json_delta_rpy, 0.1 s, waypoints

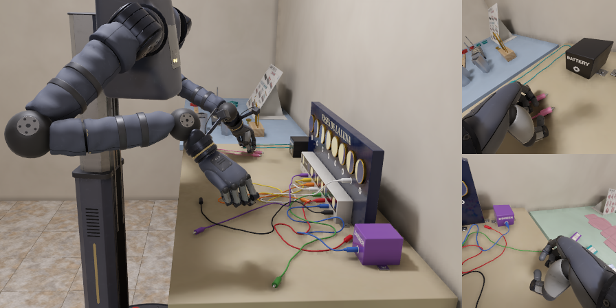R 335 -329 138, 22 26 -94, 77 -64 0, 10, tips 17 29 107, 18 65 107, 7 43 74, -10 40 66, -21 39 59. L 343 472 19, 34 -6 -94, -20 -98 0, 10, tips 18 -29 106, 18 -65 107, 7 -44 74, -10 -40 66, -22 -39 60. Base. Camera 375 -1307 558, -6 95 -30, 100 8 2

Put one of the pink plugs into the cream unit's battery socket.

{"right": {"position": {"x": -0.4, "y": -0.6, "z": 0.2}, "grip": 0.11, "thumb": {"thumb_x": -0.6, "thumb_y": 0.1, "thumb_z": 0.0}, "index": {"index_x": 0.0, "index_y": -0.3, "index_z": -0.1}, "middle": {"middle_x": 0.0, "middle_y": -0.3, "middle_z": -0.3}, "ring": {"ring_x": 0.0, "ring_y": 0.0, "ring_z": 0.2}, "little": {"little_x": -0.5, "little_y": 0.0, "little_z": -0.7}}, "left": {"position": {"x": 6.2, "y": -3.7, "z": -12.1}, "thumb": {"thumb_x": 0.2, "thumb_y": 0.4, "thumb_z": -0.1}, "index": {"index_x": -0.4, "index_y": 0.0, "index_z": -0.3}, "middle": {"middle_x": 0.0, "middle_y": -0.1, "middle_z": 0.2}, "ring": {"ring_x": -0.1, "ring_y": -0.1, "ring_z": 0.0}, "little": {"little_x": 0.3, "little_y": 0.0, "little_z": 0.1}}, "base": {"forward": -0.3, "left": 0.0, "turn_left": 0.0}}
